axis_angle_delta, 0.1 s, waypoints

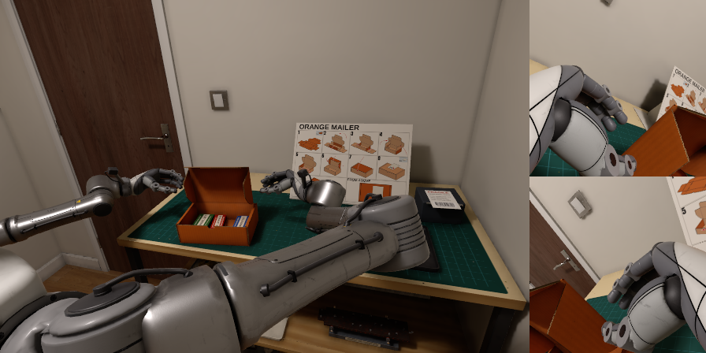R 775 -161 996, -6 95 -30, 99 11 13, 25, tips 16 32 133, 24 72 135, 7 74 135, -11 76 131. L 741 143 996, 14 -94 -30, -99 -11 -13, 38, tips 14 -21 134, 25 -76 135, 6 -76 135, -11 -76 132. Base. Camera -43 -444 1419, 86 30 -41, 29 -95 -7

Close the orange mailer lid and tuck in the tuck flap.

right position: 0.0 -0.3 0.0; rotation: -0.77 -0.40 -0.50 0.3; gripper: 3.4; thumb: -0.1 -0.7 0.1; index: 0.0 0.4 0.1; middle: 0.0 0.2 0.0; ring: 0.0 0.0 0.0
left position: 0.0 0.4 0.1; rotation: 0.28 0.85 -0.45 0.6; gripper: 3.6; thumb: 0.1 -0.1 0.0; index: 0.0 0.0 0.0; middle: 0.0 -0.1 0.0; ring: 0.0 0.0 0.0
base: 0.0 0.0 0.0
